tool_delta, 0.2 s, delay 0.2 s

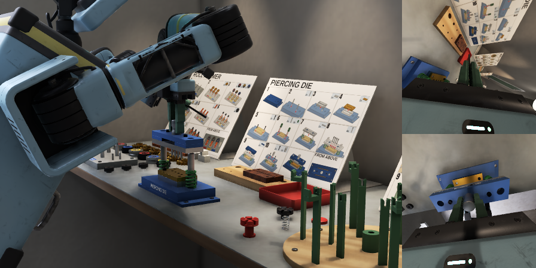R -61 216 1501, 1 100 0, 51 0 -86, 24. L -44 176 1678, 82 50 -29, 47 -87 -17, 4. Base. Camera 384, 0 15 99, 100 0 0

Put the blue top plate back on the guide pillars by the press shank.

R500500503500500500476 L499500499500500500496 B500500500
